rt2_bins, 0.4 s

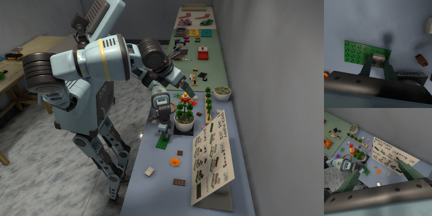R 525 -245 1332, 40 41 -82, 71 -70 0, 110. L 417 -4 806, 0 1 -100, 17 99 1, 31. Base. Camera 570 -888 1753, -14 76 -63, 99 16 -3

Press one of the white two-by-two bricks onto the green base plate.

0 128 128 128 128 128 128 0 128 129 123 128 127 128 254 128 128 128
